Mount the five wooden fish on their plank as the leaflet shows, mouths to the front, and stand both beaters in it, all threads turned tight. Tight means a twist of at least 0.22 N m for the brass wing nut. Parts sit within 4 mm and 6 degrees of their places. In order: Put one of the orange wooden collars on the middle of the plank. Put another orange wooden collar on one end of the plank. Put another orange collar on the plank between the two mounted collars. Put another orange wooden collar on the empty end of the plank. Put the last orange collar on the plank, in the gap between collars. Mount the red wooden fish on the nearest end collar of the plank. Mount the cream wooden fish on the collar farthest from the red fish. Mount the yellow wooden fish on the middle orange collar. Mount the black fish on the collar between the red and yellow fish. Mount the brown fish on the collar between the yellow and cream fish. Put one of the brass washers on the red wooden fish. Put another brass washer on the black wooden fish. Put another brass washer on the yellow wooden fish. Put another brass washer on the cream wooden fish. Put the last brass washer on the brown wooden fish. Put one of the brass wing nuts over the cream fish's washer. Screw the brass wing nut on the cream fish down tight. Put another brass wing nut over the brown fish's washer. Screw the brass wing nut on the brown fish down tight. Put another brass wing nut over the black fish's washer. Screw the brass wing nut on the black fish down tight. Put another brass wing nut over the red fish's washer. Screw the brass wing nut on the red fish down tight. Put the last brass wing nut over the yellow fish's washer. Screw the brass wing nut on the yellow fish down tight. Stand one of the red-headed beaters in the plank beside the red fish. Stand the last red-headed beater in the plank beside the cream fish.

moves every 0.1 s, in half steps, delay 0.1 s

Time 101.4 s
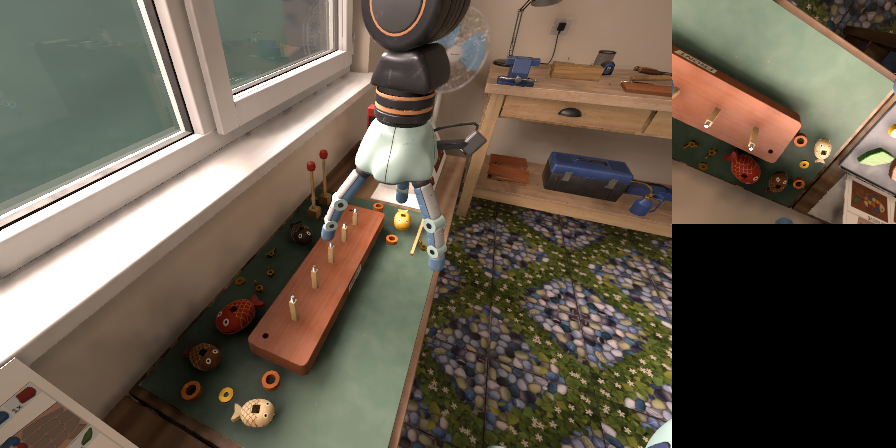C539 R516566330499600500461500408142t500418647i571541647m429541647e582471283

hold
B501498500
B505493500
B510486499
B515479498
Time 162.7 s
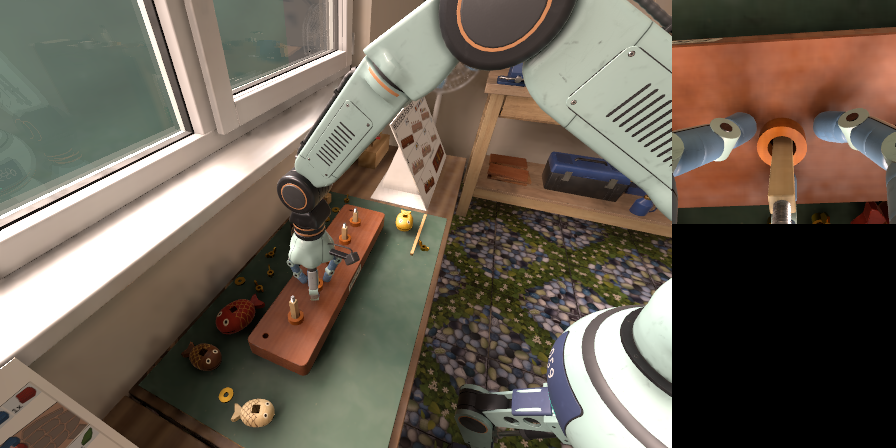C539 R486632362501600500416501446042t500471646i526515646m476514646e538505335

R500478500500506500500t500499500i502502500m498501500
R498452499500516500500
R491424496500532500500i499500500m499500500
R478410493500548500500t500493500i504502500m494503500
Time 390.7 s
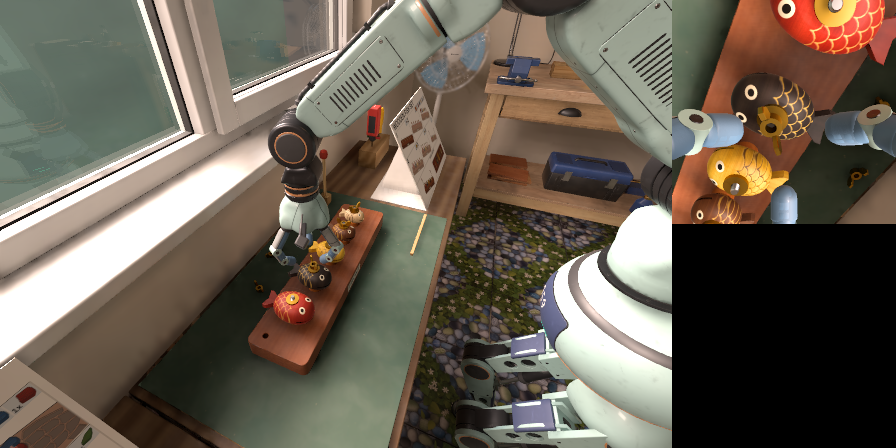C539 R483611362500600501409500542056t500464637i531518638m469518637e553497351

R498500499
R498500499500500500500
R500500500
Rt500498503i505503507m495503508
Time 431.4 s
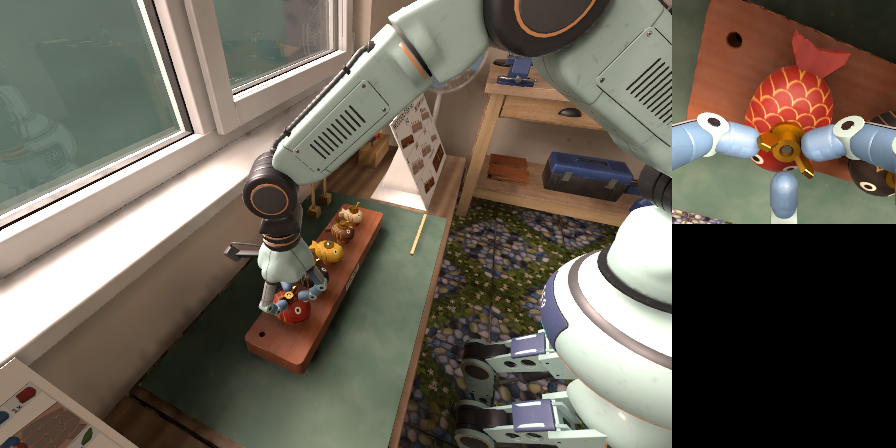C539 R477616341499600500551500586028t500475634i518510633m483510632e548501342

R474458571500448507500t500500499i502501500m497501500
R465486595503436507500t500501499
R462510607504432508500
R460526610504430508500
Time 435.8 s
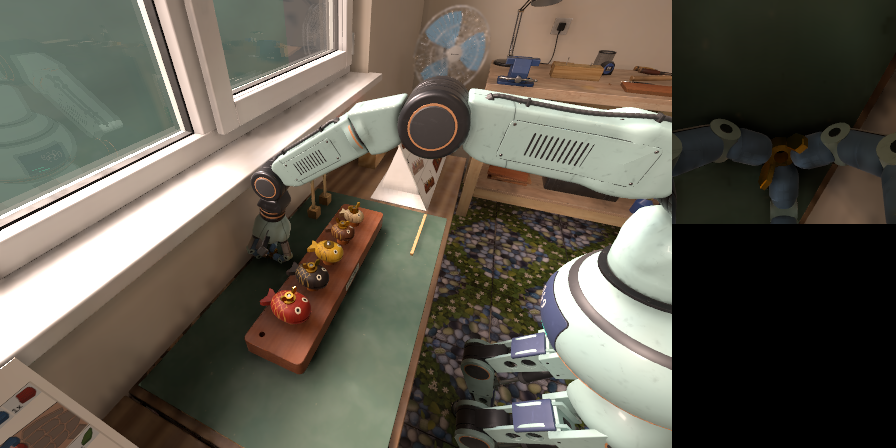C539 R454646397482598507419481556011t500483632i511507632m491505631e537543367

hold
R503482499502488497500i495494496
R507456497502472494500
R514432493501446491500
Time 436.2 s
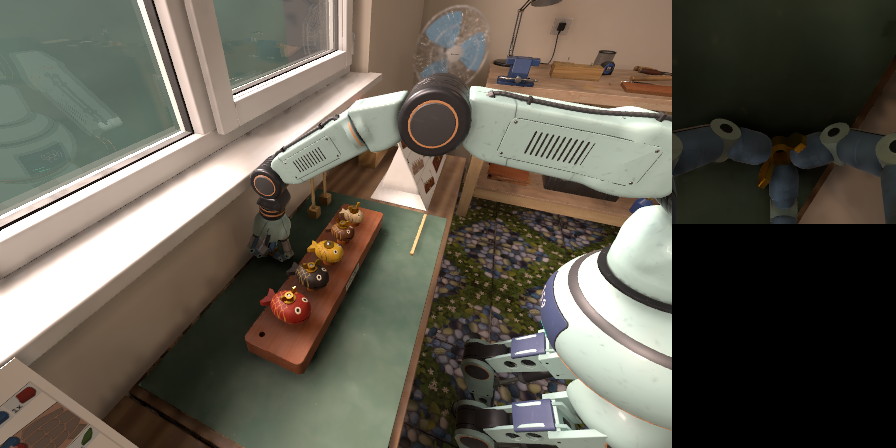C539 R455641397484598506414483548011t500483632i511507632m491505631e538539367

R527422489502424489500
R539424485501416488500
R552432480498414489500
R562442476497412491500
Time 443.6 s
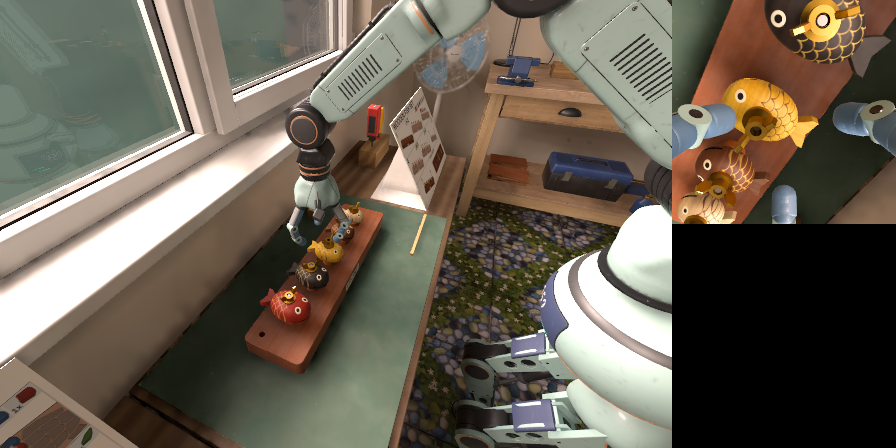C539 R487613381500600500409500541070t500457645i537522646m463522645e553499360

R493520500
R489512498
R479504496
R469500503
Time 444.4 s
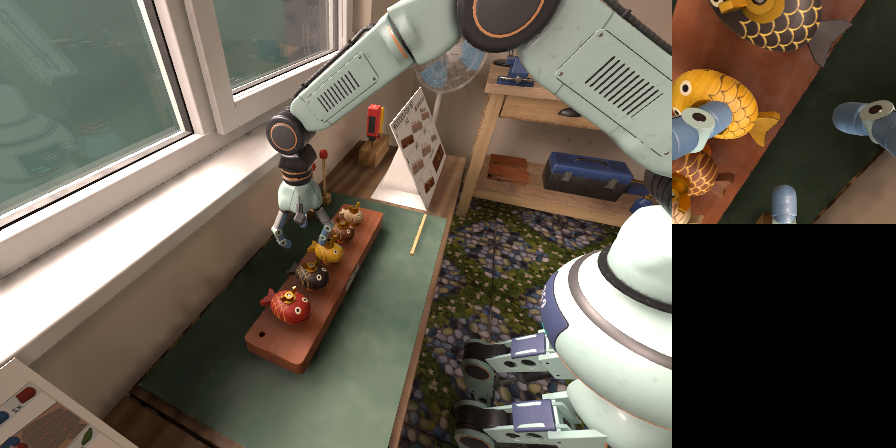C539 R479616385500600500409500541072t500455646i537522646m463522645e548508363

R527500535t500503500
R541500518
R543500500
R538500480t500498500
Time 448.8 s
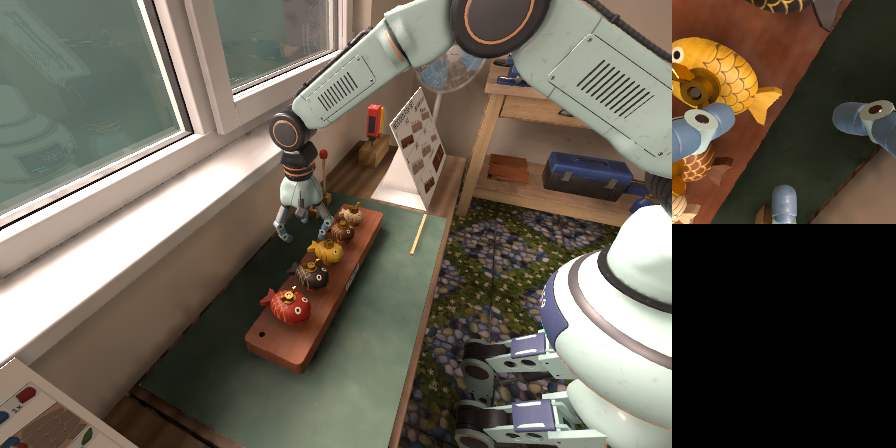C539 R481617390500600500409500541069t500459645i537522646m463522645e550506365

R511482509500492500500t500510489i490494488m510494488
R514482490500458500500t500508494i500499500m501500500
R525484473500422500500t500501499i499499501m502499501
R531492465500404500500t500497501i498499498m502498498
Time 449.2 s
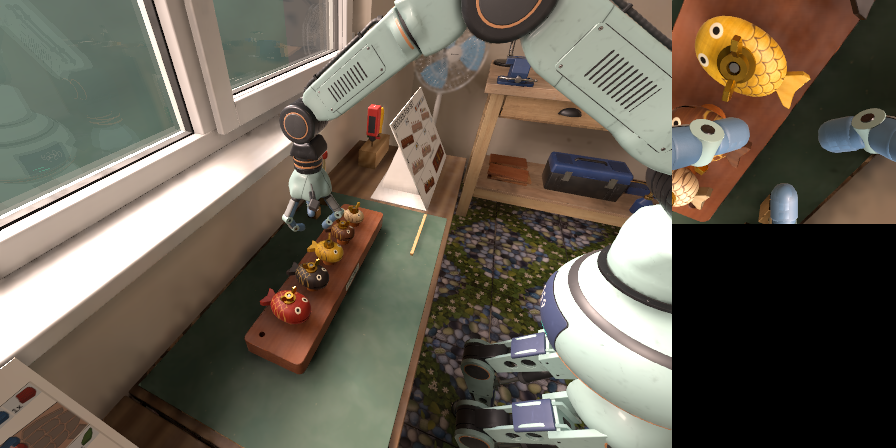C539 R486614391500600500402500520049t500470635i529516636m471517636e553501364

R531504465500402500500t500497498i497499495m502498495
R529510467498400499500t500502496m501499497
R527510470498410499500t500501497m502499498
R518504481500442500500t500503498i498498499m505497498
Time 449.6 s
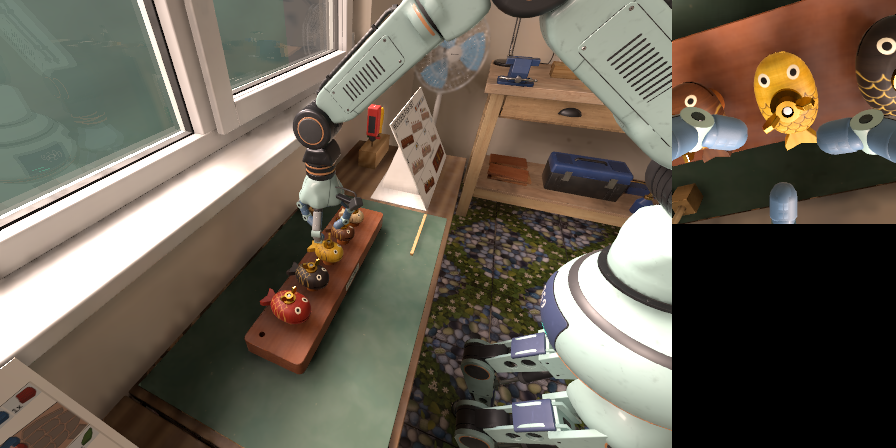C539 R492615383500600500414500449046t500468634i526515633m474515633e556496361

Ri499499500m501500500
Rt500501500i497498499m502499499
Rt500501500i499500500m498501501
R500502500498496499500i496498499m504498499
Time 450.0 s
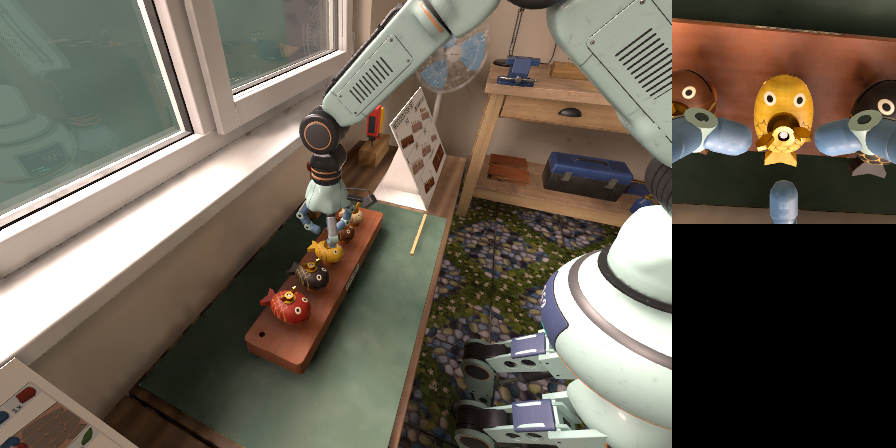C539 R494615382500600500424500435041t500470632i525514632m476514632e556496360

R500506500498474499500t500506500i496498501m503498501
R500512500501456498500t500506500m504498501
R500518500500468500500i497498501
R500522500t500501499i498499499m502499499
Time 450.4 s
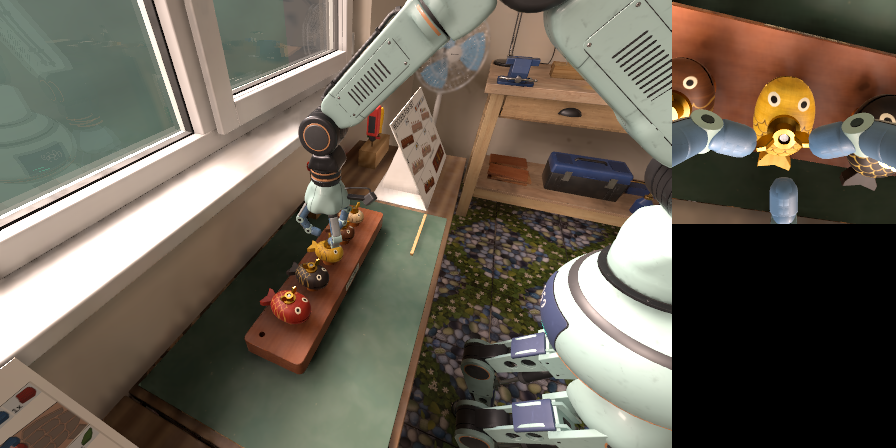C539 R494617382500600500439500421033t500475632i521512633m479512633e555497361

R502522501500498500500t500506496i489494493m511494493
R500518500t500501500i499500500m501500500
R500510500t500503499i494497498m505497498
R500504500t500506498i492495496m507496496
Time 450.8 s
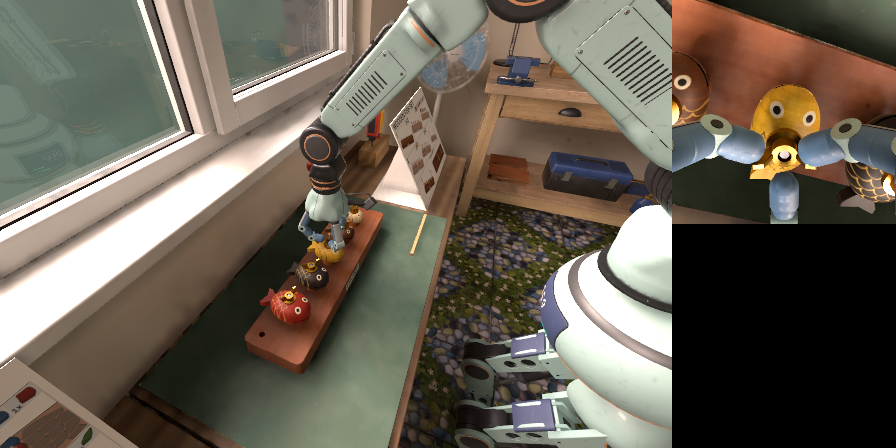C539 R494621382500600500441500419022t500479631i516509630m485509630e554499361

R500502500t500513493i483490488m517490488
Rt500516490i480489483m519489484
Rt500511493i484492487m517490487
Rt500512493i481492486m520488485
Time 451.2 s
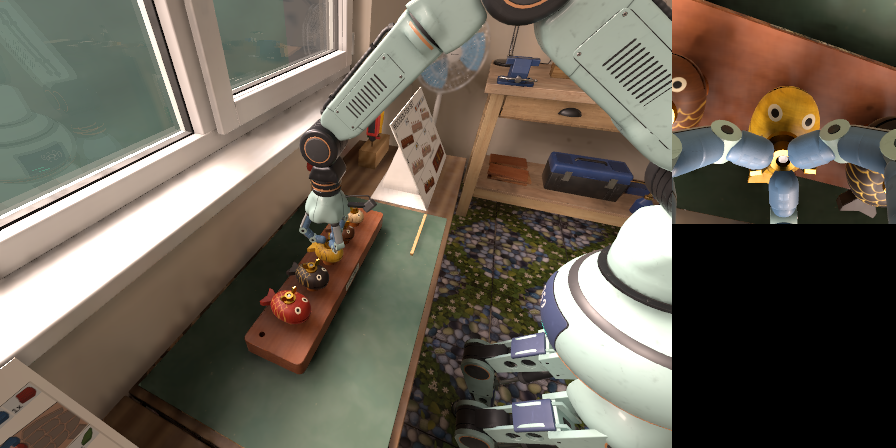C539 R494621381500600500441500419012t500485628i512504628m487507629e554499361

Rt500513492i479492484m521488483
hold
hold
Ri479493482
R499502502500506500500m521487481
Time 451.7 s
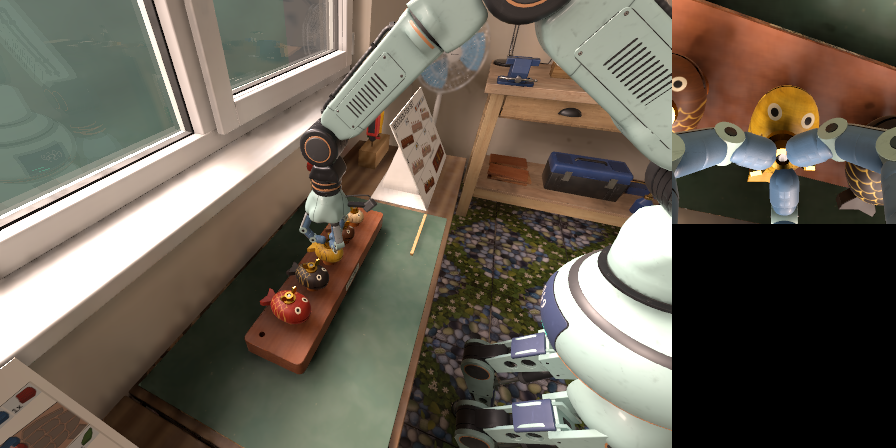C539 R494621381500600500441500419012t500486629i512504630m488508630e554499361

R499502502500532500500
R497502501500560500500
R496502499500586500500
R496502499500604500500
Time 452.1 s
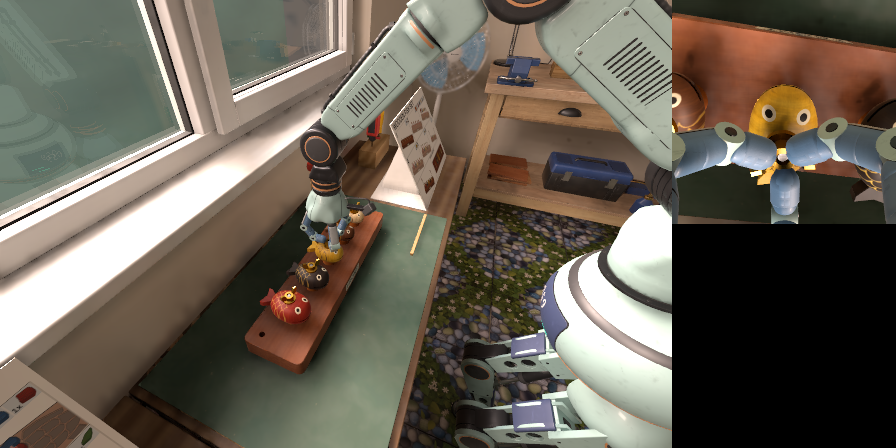C539 R494621381500600500419500442012t500486630i512503630m488508630e554499361

R494502501500612500500
R493502500500612500500i478494482
R492502502500612500500
R492502502500610500500
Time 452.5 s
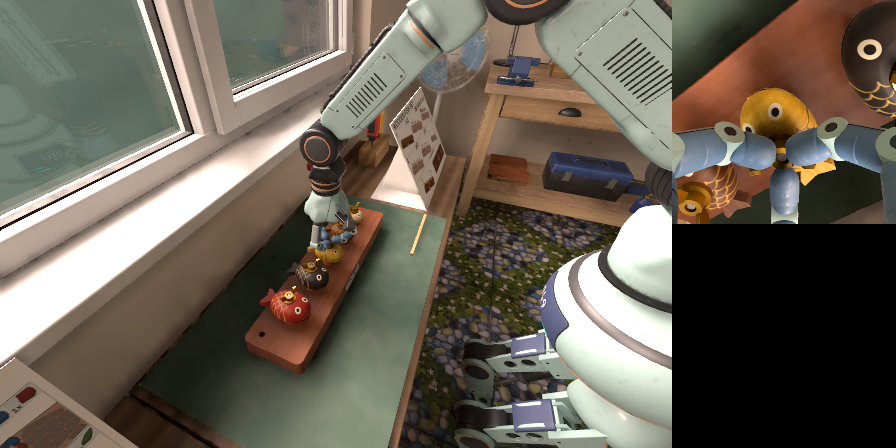C539 R493621382500600500402500520012t500486630i512503630m488507630e553499361

R492502502500608500500
R491502503500602500500
R491502503502580501500
R489502502502556501500i477496482
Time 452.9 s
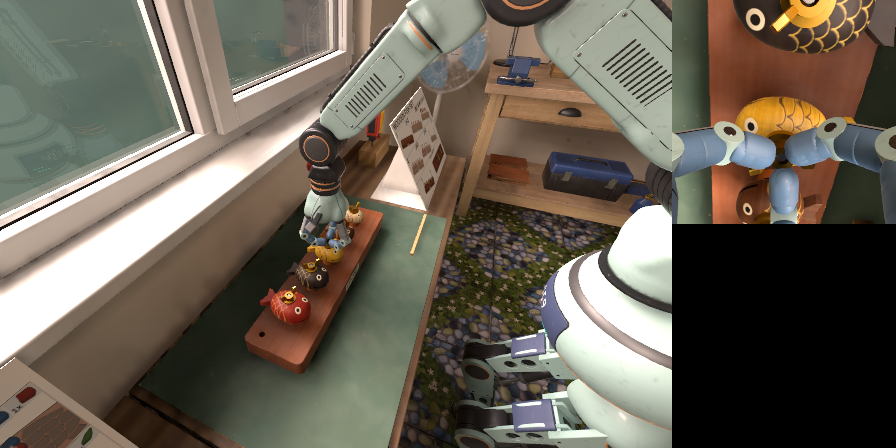C539 R493621382500600499444501583012t500485630i512503630m488507630e553500361

R489502502500544500500
R489502502499540502500
R491502503501532503500
R491502503502522501500
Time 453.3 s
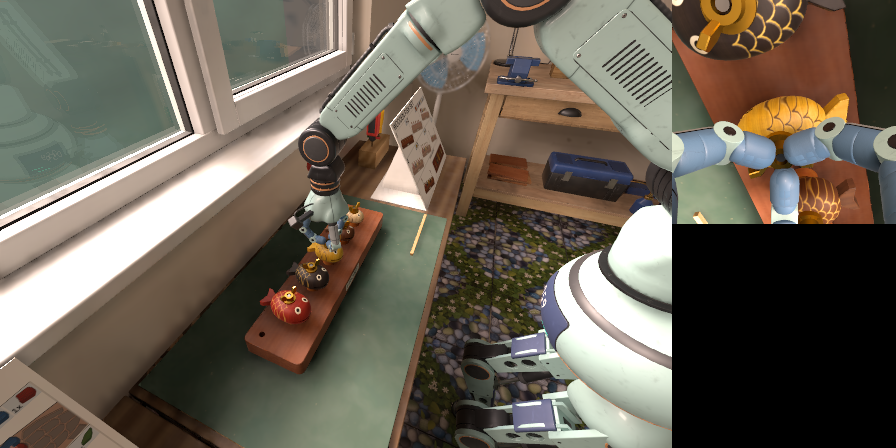C539 R493621382500600499472501596012t500485630i512501630m488508630e553500361

R491502503500516500500
R491502503499514502500
R491502503499516502500i477499482m521485480
R491502503500516500500
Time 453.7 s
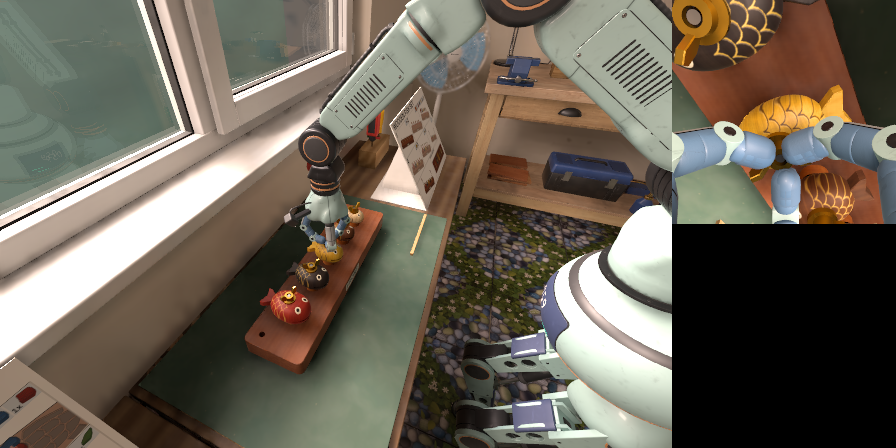C539 R493621382500600500483500599012t500485630i512501630m488508630e553500362

R491502503502516501500
R491502503501516503500
R491502503499516502500i476500482m520485480
R491502503499516502500
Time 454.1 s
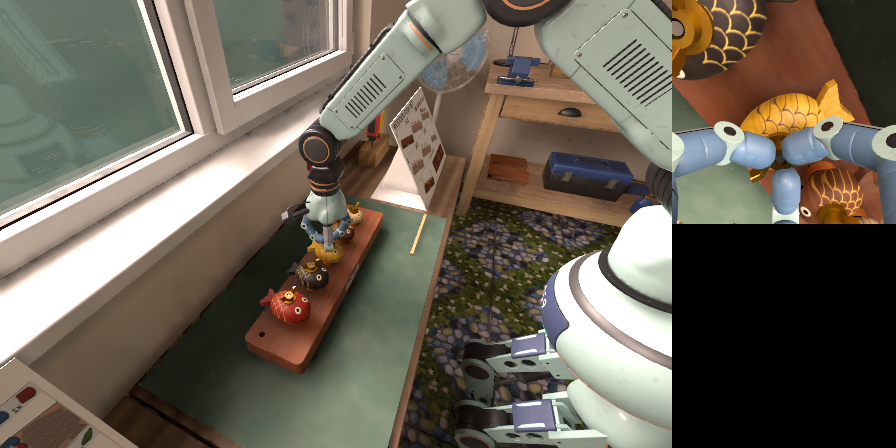C539 R493621382500600500494500600012t500485630i512501630m488508630e553500361

R491502503499516502500
R497502501500498500500
hold
Rt500512491i476501482m520484480
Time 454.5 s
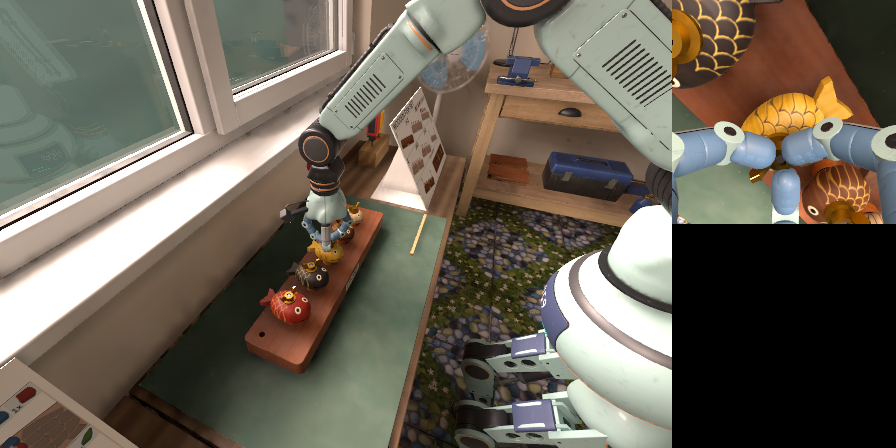C539 R493621382500600500497500600011t500486630i511501630m487508630e553500361

R499502502
hold
Rt500510493i480498484m518487483
Rt500504497i490500494m508493494
Rt500499500i501500500m500500501
Rt500497500i502502500m498501500
Rt500496500i503503500m497502500
Rt500497500
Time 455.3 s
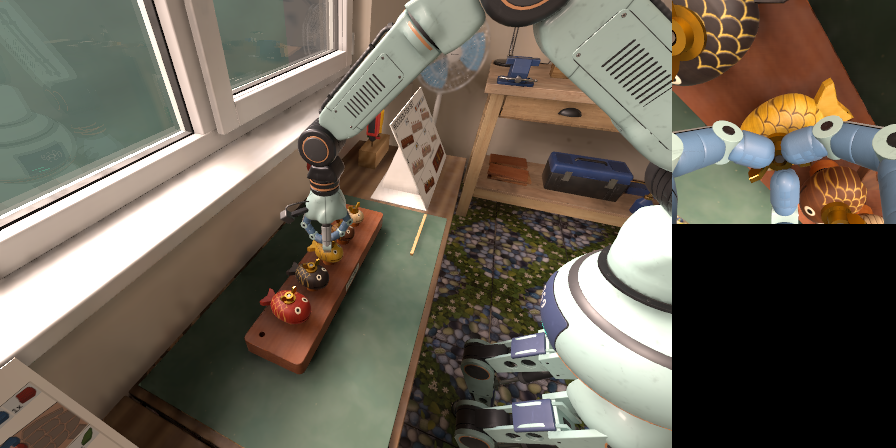C539 R493621382500600500497500600015t500483630i513501629m486509630e553500361

hold
Ri501502501m500500501
Ri501502501
R500498500i501503501
Rm501500500
hold
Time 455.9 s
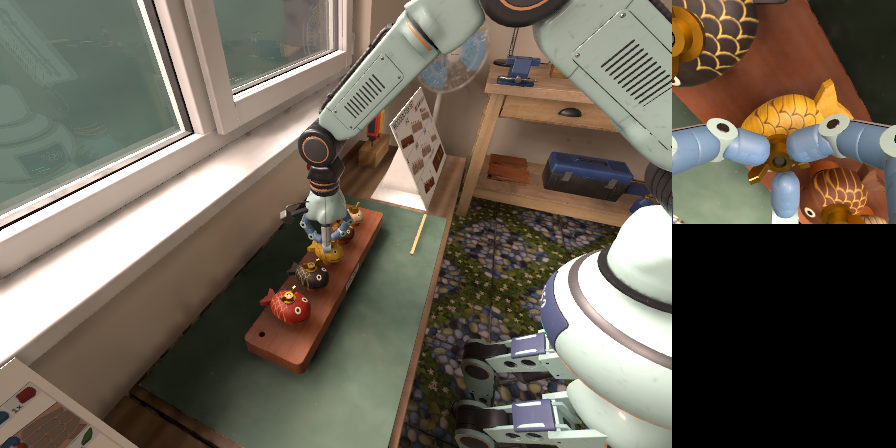C539 R493621382500600500497500600019t500482630i515503630m485510631e553500361

hold
R499484504500502500500t500501500i499502501m501499500
R497468512500506500500
R493462532502516504500i498502500
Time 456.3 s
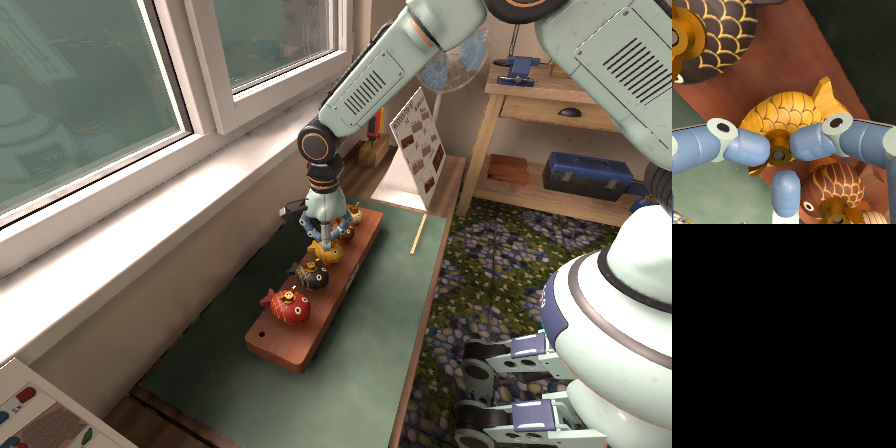C539 R492618383500600500499500600019t500482630i517503631m486509631e555498361

R491466549503524507500i497502499
R490474551501522506500t500499501i501502500m499500500
R491482542501516506500t500499502i502503501m498501501
R494490523t500498502
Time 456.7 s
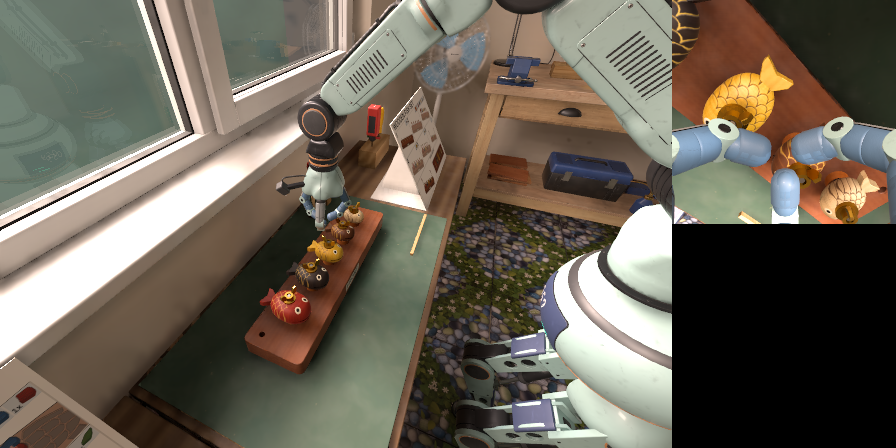C539 R490612393496600502514499599019t500482631i515506631m486509631e557497365

Ri501503501m498501501
Rt500499501i501502501
R501502498500502500500m499500501
hold
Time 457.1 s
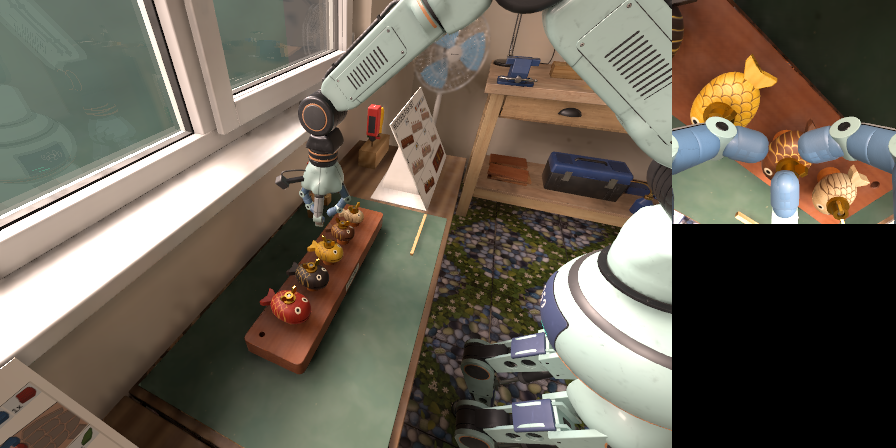C539 R490611394495600502516499599022t500480632i517509632m484510632e557497365

R500500500
Ri500501501
Rt500493506i506504506m493504506
Rt500478513i523514515m477513515
Rt500452516i539522516m461522516
Rt500450509i546527508m454526508
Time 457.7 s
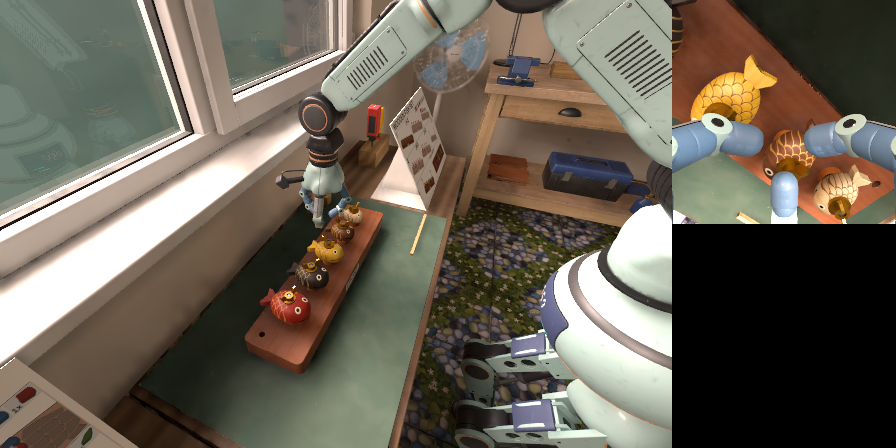C539 R490611394495600502516499599050t500467642i529517643m471517643e557497365

Rt500461501i532519501m468519501
Rt500479497i520511497m480512497
Rt500491498
hold
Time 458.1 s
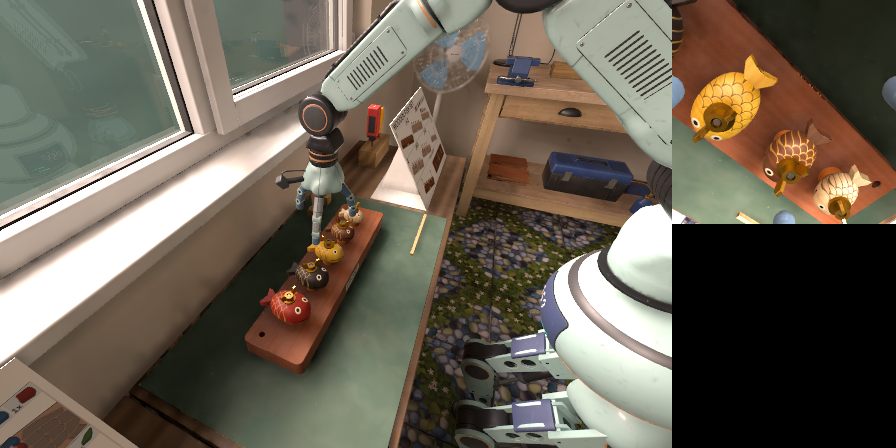C539 R490611394495600502516499599142t500420647i569540648m431540648e557497365

Rt500505499i496498499m504497499
R500496500t500515500i490494500m510494500
R500492500t500513500
R501490503t500510500i491495500m509495500
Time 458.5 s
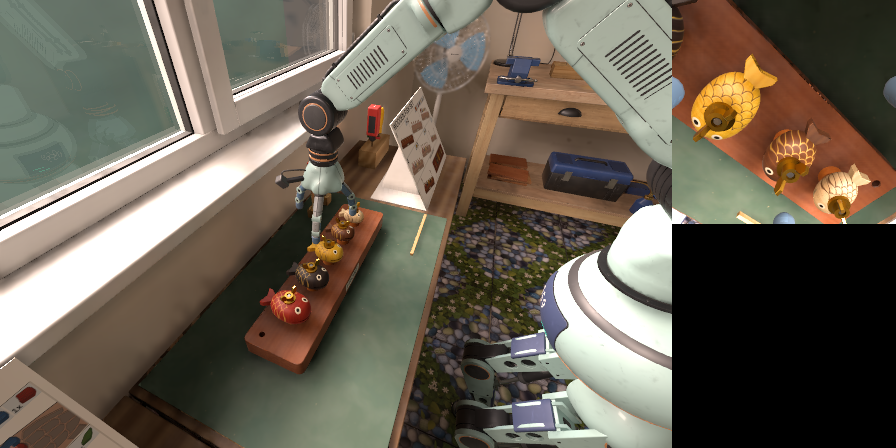C539 R490610394495600502516499599126t500430647i562536647m438536647e557496365

R499488504t500505500i491495500m509495500
R499484509500502500500t500504500i491495500m509495500
R499484516502506501500t500504500i491495500m509495500
R497484522501510503500t500506500i491495500m509495500
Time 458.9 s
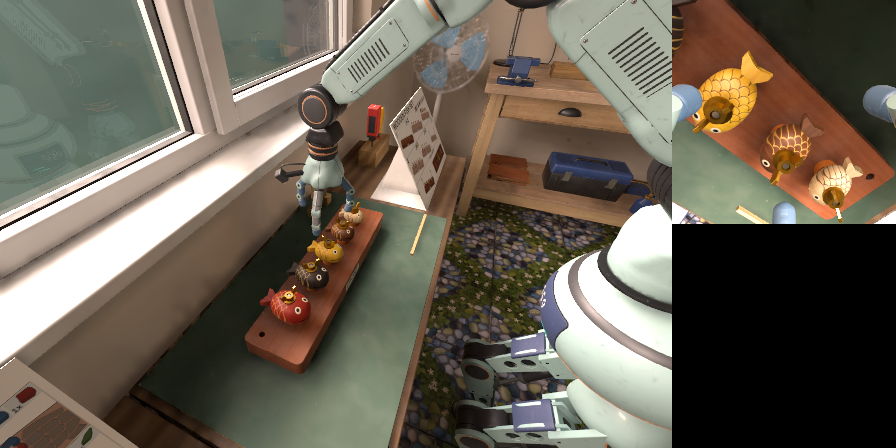C539 R490607396495600503518498598107t500436647i552530647m447530647e558495365

R496482524499514504500t500507500i491495500m509495500
R497482527501514506500t500508500i490495500m509495500
R496484528502514504500t500508500i490495500m510494500
R496484531501514503500t500508500i490494500m510494500
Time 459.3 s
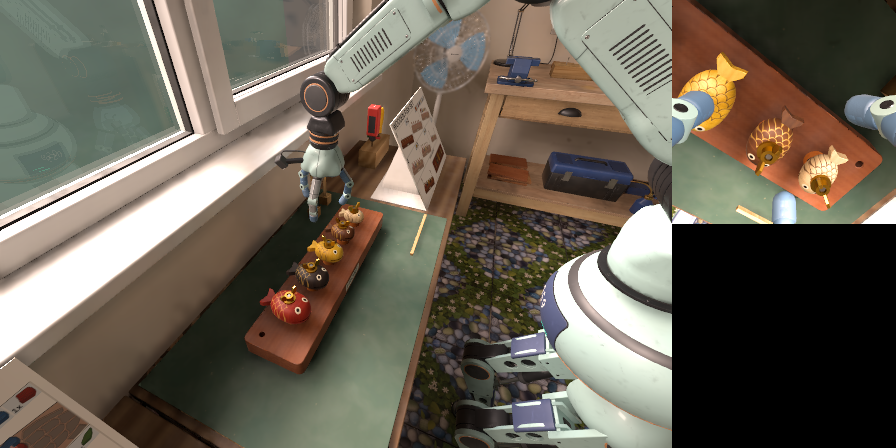C539 R489603402492600504528499596085t500445647i542524647m458524647e560494367

R496486531499514504500t500508500i490494500m510494500
R496486531501514506500t500508500i489494500m511494500
R496486531502514504500t500511499i489494499m511494499
R496486531499514504500t500512499i495497499m505497499
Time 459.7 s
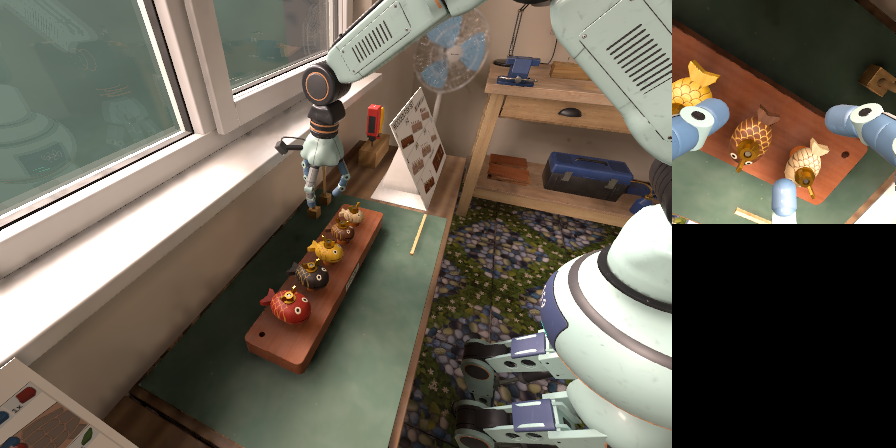C539 R488600409489599505538500592060t500456647i530517647m470518647e561495369

R494488530499514504500t500512500i495497500m505497500
R494488530501514506500t500512500i497498500m503498500
R496488531501514506500t500502500i494497499m506497499
R496488531499514504500t500512496i481489492m519489492
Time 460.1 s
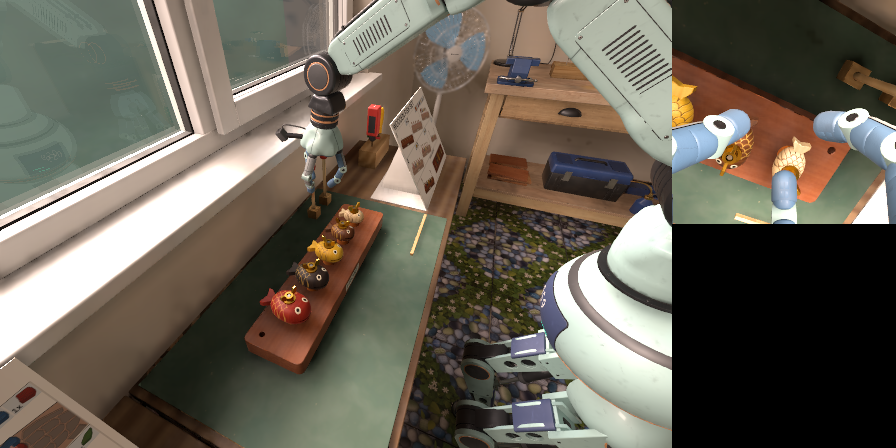C539 R487597415486599506548501588043t500469646i525514647m475515647e562495372

R496488531499514504500t500504499i495497498m505497498
R495490533499514504500t500514496i487492494m513492494
R496490531499514504500t500498502i510505504m490505504
R494490530499514504500i509505504
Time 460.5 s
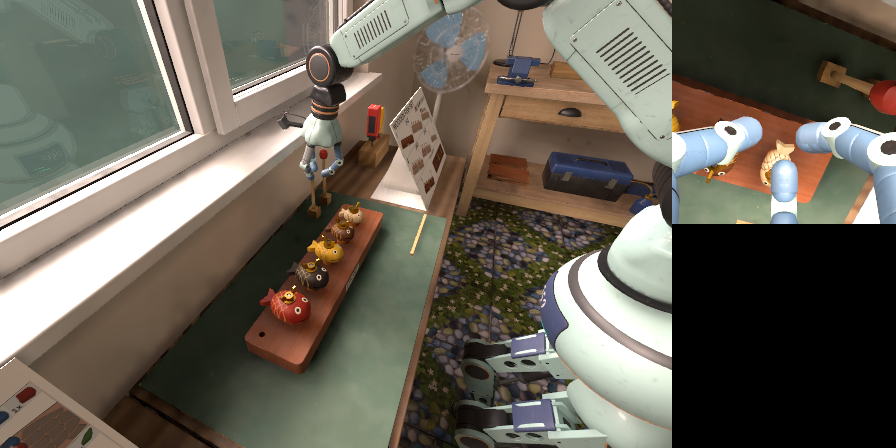C539 R486595422484598507557504582019t500479644i513508642m486508642e562497375

R495490533501514506500
R495490533501514506500
R495490533499514504500
R496490531499514504500
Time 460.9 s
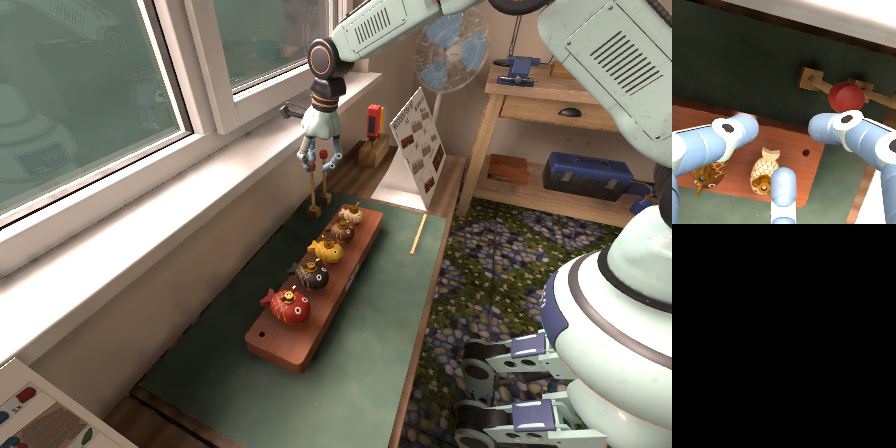C539 R485592430481598509565506575039t500473646i524513647m476513646e562498377

R496492531498514506500
R494492530498512506500
R494492527499512504500
R496496524499510504500
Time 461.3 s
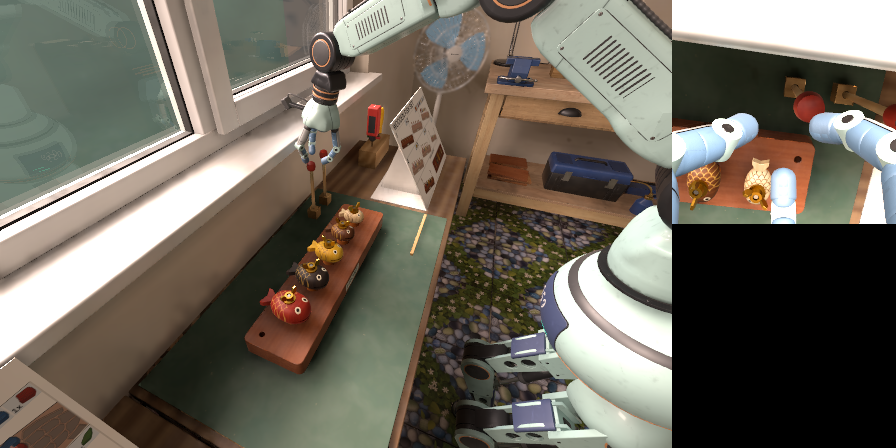C539 R484591436478597509572510568039t500472646i524514647m476514646e562501380

R496498521501508503500
R496500517501506503500
R497502512499504502500
R498504506
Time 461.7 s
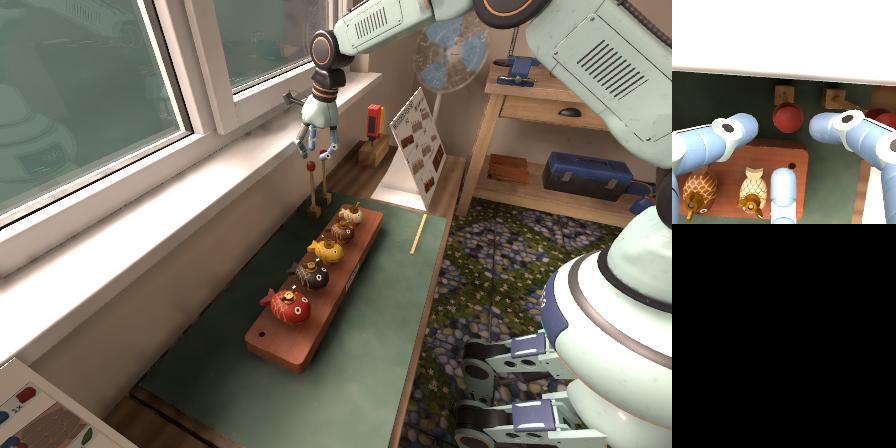C539 R483591440477597510575511565039t500472646i524514647m476514646e562503382

R498504503
hold
R500502500
hold
hold
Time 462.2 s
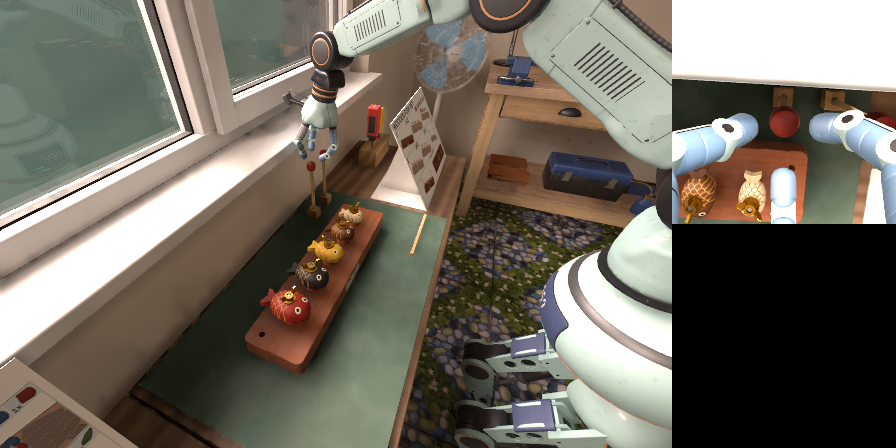C539 R483591440477597510575511565039t500472646i524514647m476514646e562503382

R496516502502502501500
R493534503t500504500i495497500m504498500
R491542503
R491536503t500504500m504498500
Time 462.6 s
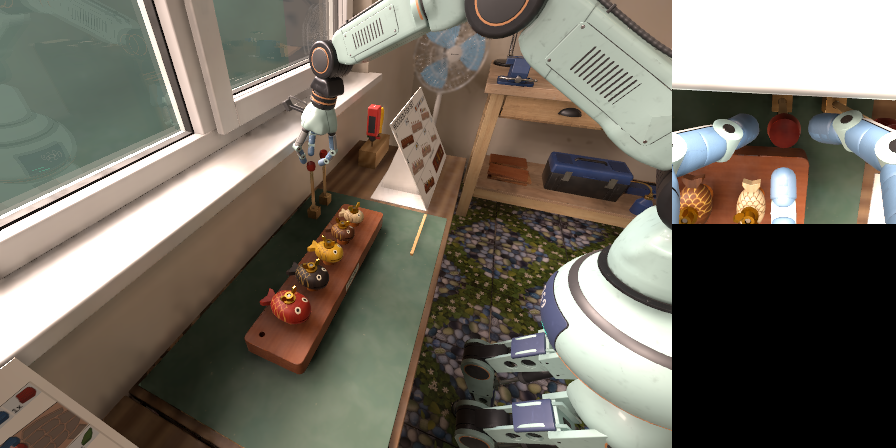C539 R481597441477597511576511564034t500475646i521512647m478512647e560507383

R496522502t500504500i495497500m504498500
R499508502t500504500i495497500m504498500
Rt500504500m504498500
Rt500504500i495497500m504498500
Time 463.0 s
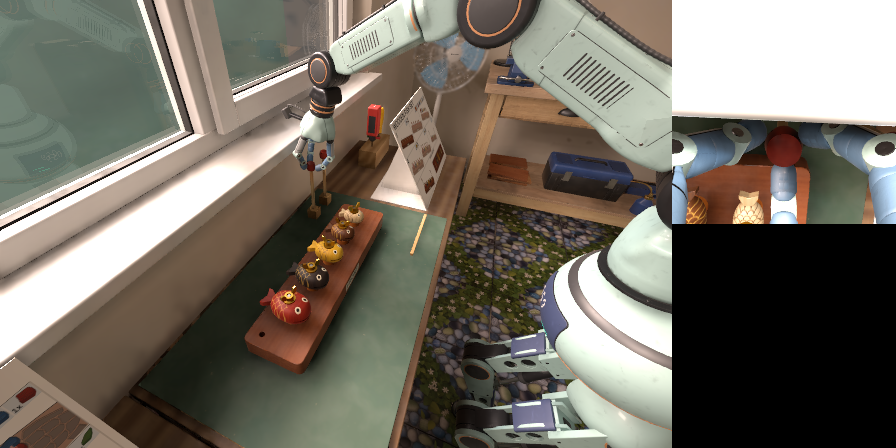C539 R481600441476597511576511564024t500480646i516509647m482510647e559508384

Rt500505500i497499500m504498500
Rt500503499i494497497m505497498
Rt500507497i489494494m510494495
Rt500510495i485491491m514491492
Rt500510495i487492492m514492492
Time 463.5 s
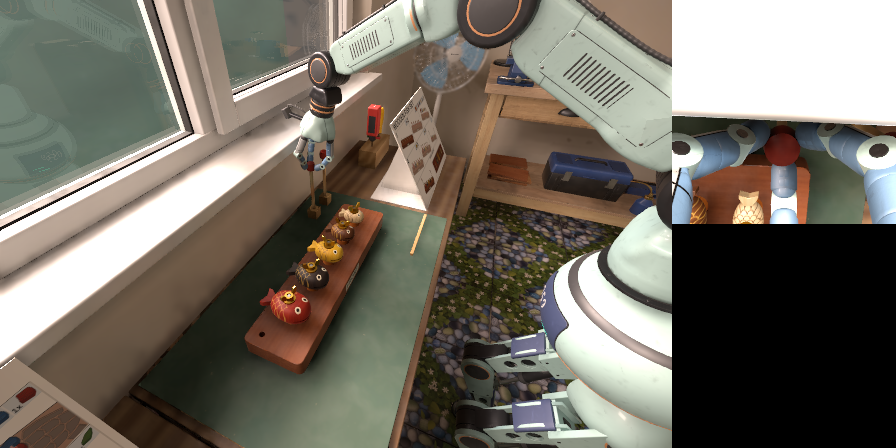C539 R481600441476597511576511564020t500481647i514508647m483509647e559508384

hold
Rm513493493
hold
R500496500
